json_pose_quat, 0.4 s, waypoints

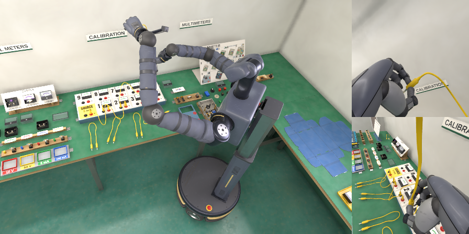R 610 0 341, -5 49 -87, 100 8 -2, 1, tips 18 34 106, 20 57 108, 7 44 72, -10 40 64, -21 39 57. L 640 65 677, 49 -44 -75, -72 29 -64, 0, tips 19 -36 105, 19 -56 107, 7 -45 63, -10 -43 56, -22 -41 51. Base. Camera -13 917 1343, 25 -57 -78, -87 -49 8
{"right": {"position": [0.610, 0.000, 0.341], "rotation": [0.194, -0.657, -0.709, -0.168], "gripper": 0.001, "thumb": [0.018, 0.034, 0.106], "index": [0.020, 0.057, 0.108], "middle": [0.007, 0.044, 0.072], "ring": [-0.010, 0.040, 0.064], "little": [-0.021, 0.039, 0.057]}, "left": {"position": [0.640, 0.065, 0.677], "rotation": [0.101, -0.494, 0.795, -0.337], "gripper": 0.000, "thumb": [0.019, -0.036, 0.105], "index": [0.019, -0.056, 0.107], "middle": [0.007, -0.045, 0.063], "ring": [-0.010, -0.043, 0.056], "little": [-0.022, -0.041, 0.051]}, "base": [0.000, 0.000, 0.000]}

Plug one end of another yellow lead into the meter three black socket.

{"right": {"gripper": 0.000, "thumb": [0.021, 0.056, 0.093], "index": [0.024, 0.036, 0.093], "middle": [0.007, 0.044, 0.067], "ring": [-0.010, 0.040, 0.059], "little": [-0.020, 0.040, 0.055]}, "left": {"thumb": [0.022, -0.055, 0.094], "index": [0.024, -0.037, 0.093], "little": [-0.021, -0.041, 0.052]}, "base": [0.000, 0.000, -0.001]}
